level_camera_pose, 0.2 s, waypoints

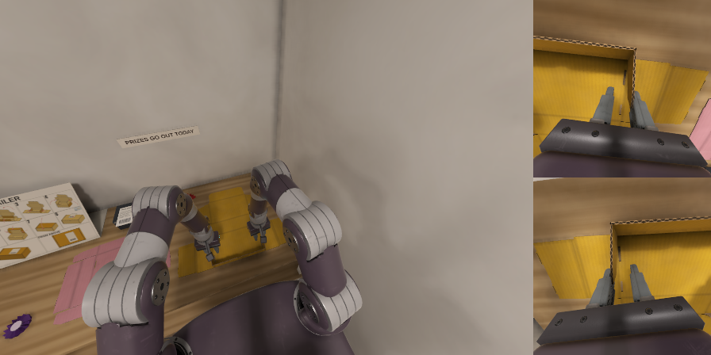R -35 810 408, 0 100 0, -90 0 -44, 30. L -245 810 336, 0 100 0, -97 0 -24, 30. Base. Camera 863, 0 71 71, 100 0 0
R491702352500600500410500456030 L439703334500600500403500476030 B500500500

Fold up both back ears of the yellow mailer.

R493692355500600501408500461030 L435692335500600500404500471030
